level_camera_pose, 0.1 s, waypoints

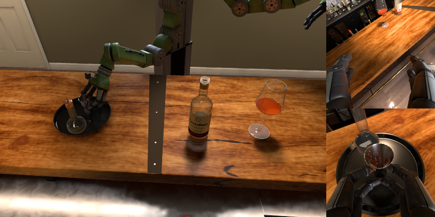R -326 717 789, -42 71 -57, -80 0 60, 16, tips 19 -17 147, 18 15 146, -18 7 144, -18 -7 144. L 750 506 1111, -39 60 -70, -72 28 64, 126, tips 18 74 147, 18 -74 147, -18 -74 147, -18 74 147. Camera 1851, -1 68 73, 100 1 0
R418679447458571443420500560016t500500500i500500500m500500500r500500500 L687626528461560430428528564126t500500500i500500500m500500500r500500500

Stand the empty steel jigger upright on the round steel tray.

R418679447458571443420500560018t500499500i500501499m500502499r500499500
